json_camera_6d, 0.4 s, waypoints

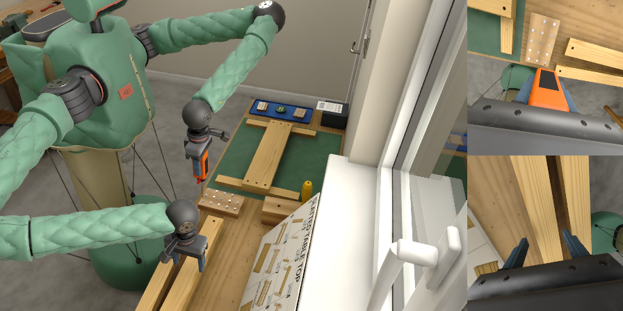R -130 315 1075, 0 77 64, -95 -20 25, 69. L -109 39 1226, 0 77 64, -31 60 -73, 42. Base. Camera 1009, 0 -77 -64
{"right": {"position": [-0.130, 0.315, 1.075], "rotation": [-0.316, 0.604, -0.731, -0.949, -0.198, 0.246], "gripper": 0.069}, "left": {"position": [-0.109, 0.039, 1.226], "rotation": [0.951, 0.199, -0.238, -0.310, 0.604, -0.734], "gripper": 0.042}, "base": [0.000, 0.000, 0.000]}

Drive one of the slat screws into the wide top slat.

{"right": {"position": [-0.130, 0.315, 1.075], "rotation": [-0.325, 0.596, -0.734, -0.946, -0.202, 0.255], "gripper": 0.068}, "left": {"position": [-0.109, 0.050, 1.235], "rotation": [0.951, 0.198, -0.238, -0.309, 0.603, -0.735], "gripper": 0.033}, "base": [0.001, 0.001, 0.000]}
